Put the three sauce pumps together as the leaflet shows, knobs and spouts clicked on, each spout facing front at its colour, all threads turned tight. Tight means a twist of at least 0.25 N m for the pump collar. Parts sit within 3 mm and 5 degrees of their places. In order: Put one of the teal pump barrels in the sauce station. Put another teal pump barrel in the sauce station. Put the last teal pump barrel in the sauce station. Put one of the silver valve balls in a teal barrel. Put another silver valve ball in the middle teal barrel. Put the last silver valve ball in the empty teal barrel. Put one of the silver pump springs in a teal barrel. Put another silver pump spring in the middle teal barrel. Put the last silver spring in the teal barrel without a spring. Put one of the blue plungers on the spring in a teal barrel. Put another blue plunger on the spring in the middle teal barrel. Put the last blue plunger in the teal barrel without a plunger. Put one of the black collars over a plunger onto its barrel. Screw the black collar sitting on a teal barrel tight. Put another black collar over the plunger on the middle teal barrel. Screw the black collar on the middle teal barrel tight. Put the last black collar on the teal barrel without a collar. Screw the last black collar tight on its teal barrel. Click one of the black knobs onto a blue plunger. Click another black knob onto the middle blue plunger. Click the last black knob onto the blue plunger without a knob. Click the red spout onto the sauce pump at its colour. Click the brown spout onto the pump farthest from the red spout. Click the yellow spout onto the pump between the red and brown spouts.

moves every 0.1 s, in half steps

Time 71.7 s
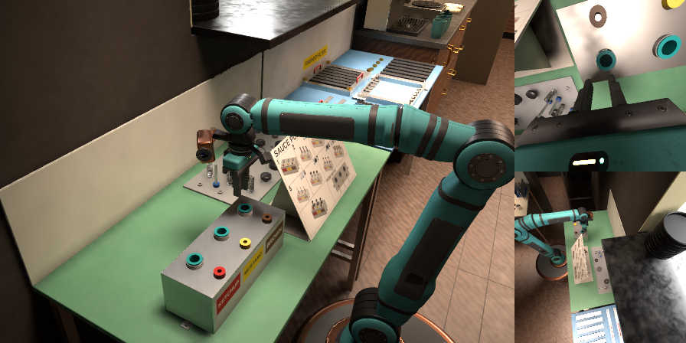C533 R494674492500600499452500412032

R464496630
R469508640
R476518644
R478524646503500501500
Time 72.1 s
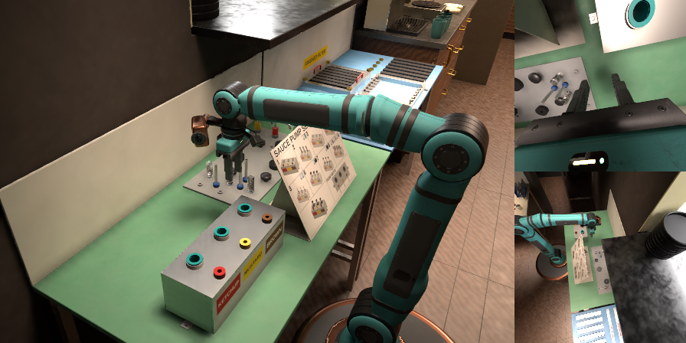C533 R489675514501600498454499411042

R481530647503502501500
R482536645
R485542645503502501500
R486546640503502501500
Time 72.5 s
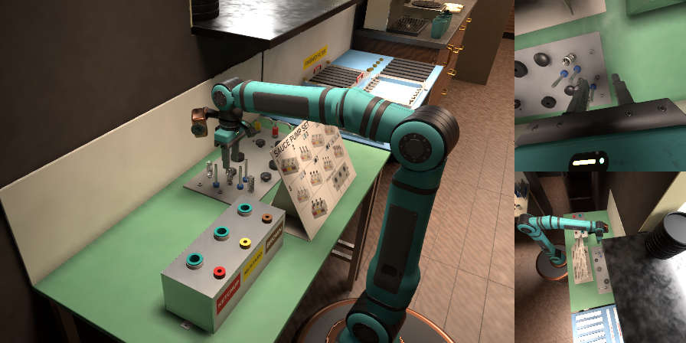C533 R486681537500600499453499412042

R489550633503504501500
R489552617
R491554594
R494548567503502501500
